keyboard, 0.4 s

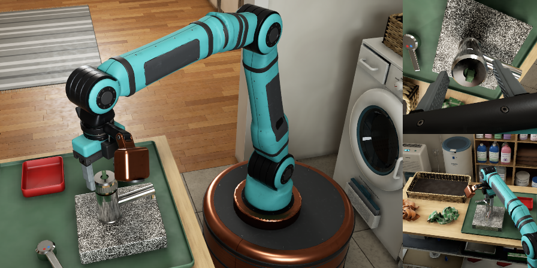R -217 691 832, 0 100 0, 66 0 75, 68. Camera 1712, 0 57 82, 100 -1 0

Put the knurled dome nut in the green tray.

> f8 s1
